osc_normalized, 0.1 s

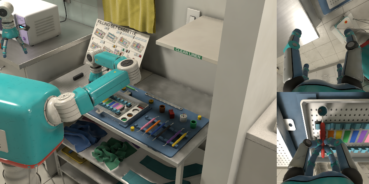R 488 -182 800, -1 0 -100, -90 -44 1, 10, tips 0 -11 123, 12 0 123, 0 12 123, -12 0 123. L 410 249 1010, 0 0 -100, 0 -100 0, 126, tips 0 73 123, 73 0 123, 0 -73 123, -73 0 123. Base. Camera -861 -921 1789, 78 29 -55, 35 -94 0

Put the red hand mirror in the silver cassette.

[0.002, 0.001, -0.022, 0.000, 0.000, 0.000, 1.00, 0.000, 0.000, 0.000, 0.000, 0.000, 0.000, 0.000, 0.000, 0.000, 0.000, 0.000, 0.000, 0.000, 0.000, 0.000, 0.000, 0.000, 0.000, -1.00, 0.000, 0.000, 0.000, 0.000, 0.000, 0.000, 0.000, 0.000, 0.000, 0.000, 0.000, 0.000, 0.000, 0.000, 0.000]
